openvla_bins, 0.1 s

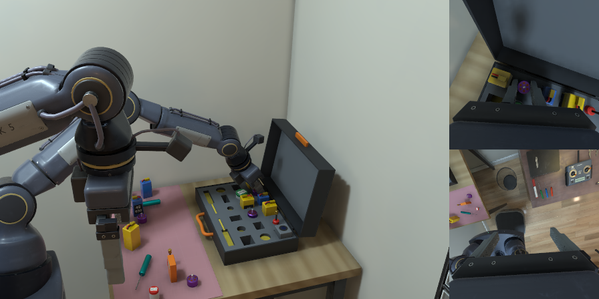R -140 124 641, -1 88 47, 12 47 -87, 110. L 100 120 1478, 42 64 64, 53 40 -75, 26. Base. Camera 1669, 0 -88 -47

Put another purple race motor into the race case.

128 128 128 128 128 128 255 128 128 128 128 128 128 96 128 128 128
